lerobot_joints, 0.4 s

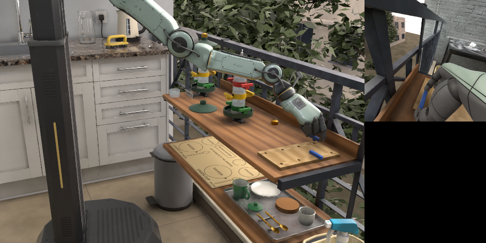R joints 27 45 35 -23 -41 71, 795 -383 48, 42 9 -90, 22 -98 0, 31, tips 20 21 149, 19 90 150, 8 53 77, -14 50 69. Torso joints 667. Base. Camera 78 -1511 570, 19 91 -36, 98 -20 1
{"j1.pos": 26.6, "j2.pos": 44.9, "j3.pos": 35.4, "j4.pos": -22.6, "j5.pos": -40.9, "j6.pos": 71.2, "grip.pos": 27, "thumb_x.pos": 19.6, "thumb_y.pos": 20.6, "thumb_z.pos": 148.6, "index_x.pos": 19.0, "index_y.pos": 89.7, "index_z.pos": 149.8, "middle_x.pos": 8.3, "middle_y.pos": 52.6, "middle_z.pos": 77.0, "ring_x.pos": -13.7, "ring_y.pos": 50.2, "ring_z.pos": 68.9, "t1.pos": 667.1, "forward.pos": 0.0, "left.pos": 0.0, "turn_left.pos": 0.0}

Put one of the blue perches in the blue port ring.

{"j1.pos": 25.6, "j2.pos": 37.0, "j3.pos": 56.1, "j4.pos": -19.2, "j5.pos": -53.2, "j6.pos": 66.3, "grip.pos": 14, "thumb_x.pos": 20.7, "thumb_y.pos": 40.4, "thumb_z.pos": 144.6, "index_x.pos": 21.7, "index_y.pos": 70.2, "index_z.pos": 145.9, "middle_x.pos": 8.3, "middle_y.pos": 52.8, "middle_z.pos": 76.6, "ring_x.pos": -13.7, "ring_y.pos": 52.2, "ring_z.pos": 66.9, "t1.pos": 667.1, "forward.pos": 0.0, "left.pos": 0.0, "turn_left.pos": 0.0}
